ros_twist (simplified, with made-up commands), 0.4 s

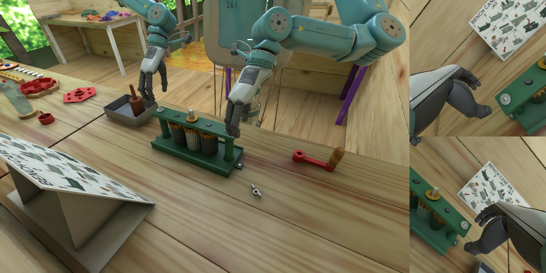R 480 -142 181, 4 0 -100, 100 6 4, 55, tips 15 12 125, 22 82 125, 4 82 125. L 526 165 181, 4 0 -100, -100 1 -4, 55, tips 15 -12 124, 21 -81 125, 4 -81 125. Base. Camera 905 312 484, -64 -42 -64, -51 86 -7

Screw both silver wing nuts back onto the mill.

right_twist: {linear: {x: -0.123, y: -0.106, z: -0.078}, angular: {x: 0.02, y: -0.22, z: 0.24}}
right_gripper: {position: 0.055}
right_thumb: {thumb_x: 0.000, thumb_y: 0.000, thumb_z: 0.000}
right_index: {index_x: 0.000, index_y: 0.000, index_z: 0.000}
right_middle: {middle_x: 0.000, middle_y: 0.000, middle_z: 0.000}
left_twist: {linear: {x: 0.103, y: 0.173, z: -0.066}, angular: {x: 0.00, y: -0.20, z: -0.13}}
left_gripper: {position: 0.054}
left_thumb: {thumb_x: 0.000, thumb_y: 0.000, thumb_z: 0.000}
left_index: {index_x: 0.000, index_y: 0.000, index_z: 0.000}
left_middle: {middle_x: 0.000, middle_y: 0.000, middle_z: 0.000}
cmd_vel: {linear: {x: 0.000, y: 0.000}, angular: {z: 0.000}}
